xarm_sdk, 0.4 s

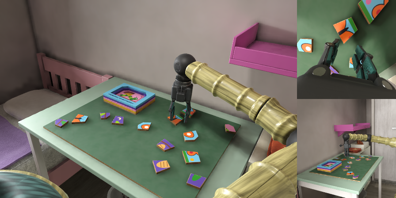R 727 -398 70, 0 1 -100, -27 -96 -1, 48. Camera -114 -227 619, 87 -4 -49, -3 -100 2
arm.set_servo_cartesian([727.3, -397.9, 69.9, -179.4, 0.2, -15.9])
arm.set_gripper_position(366)

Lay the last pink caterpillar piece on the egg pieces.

arm.set_servo_cartesian([715.8, -519.0, 63.5, -180.0, 0.1, -9.8])
